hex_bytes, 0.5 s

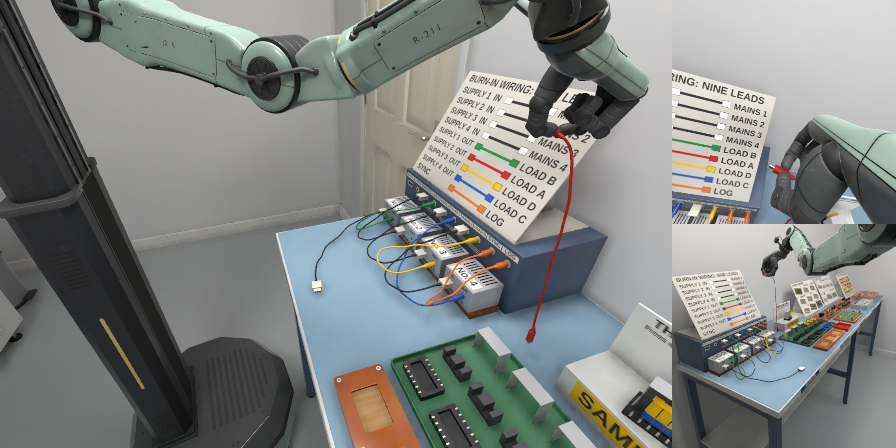R 326 161 482, 0 95 30, 100 0 2, 0, tips 23 42 128, 25 66 131, 8 54 75, -13 52 66. Base. Camera 547, -2 53 85, 100 4 0

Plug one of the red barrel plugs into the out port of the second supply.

8B88075D1800800800FFF800800800800800800800800800800800800800800800
